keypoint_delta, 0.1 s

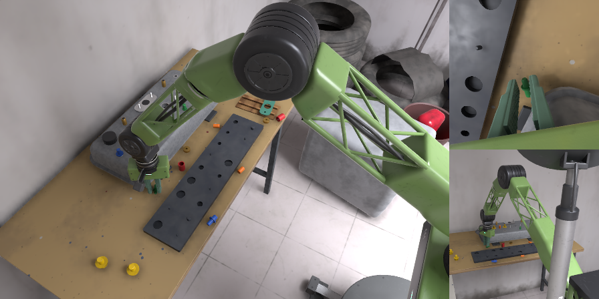R -215 912 576, 1 100 -8, -100 0 -9, 17. Camera 933, 0 77 63, 100 0 0

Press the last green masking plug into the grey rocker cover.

R500514499500500500500499500
